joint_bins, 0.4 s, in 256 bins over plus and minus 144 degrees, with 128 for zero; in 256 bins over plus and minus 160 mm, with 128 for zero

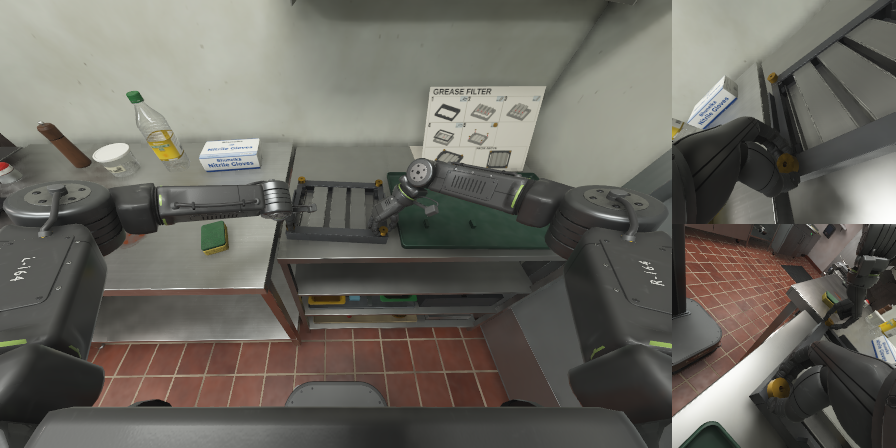R joints 82 37 -101 77 118 -59 -70, 537 -140 54, 1 -11 -99, -15 98 -11, 21, tips 13 22 104, 20 55 105, 6 55 104, -9 34 52, -17 33 47. L joints 84 36 -106 100 48 -69 90, 553 135 53, -10 -3 -99, -97 -23 10, 20, tips 13 -23 104, 20 -56 105, 5 -57 105, -8 -33 53, -18 -33 48. Torso joints 791. Base. Head 0 50. Camera 132 -1 576, 63 0 -77, 0 -100 0

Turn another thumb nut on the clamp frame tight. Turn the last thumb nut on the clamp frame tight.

136 131 115 142 99 144 191 18 128 128 128 128 128 128 128 128 128 128 128 126 128 129 126 131 131 124 123 150 149 77 16 128 127 127 128 130 127 128 129 128 128 128 126 128 128 126 128 128 128 128 128 128
